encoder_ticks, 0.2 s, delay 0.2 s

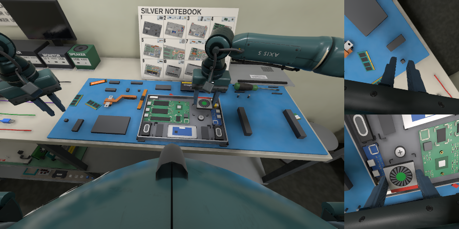R joints 92 33 -95 99 -89 85 -109, 463 -120 70, 0 0 -100, 9 100 0, 55. L joints 104 77 -104 112 -87 89 -111, 397 372 100, 0 0 -100, -57 82 0, 21. Torso joints 369. Base. Head 0 51. Camera 105 0 441, 62 0 -78, 0 -100 0
3093,2429,963,3173,1032,3020,805,55,3235,2921,868,3318,1062,3060,788,21,369,0,0,2048,2047,2634

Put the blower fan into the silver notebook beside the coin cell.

3088,2416,956,3170,1028,3007,796,43,3267,2919,832,3318,1067,3053,787,21,369,0,0,2048,2047,2634
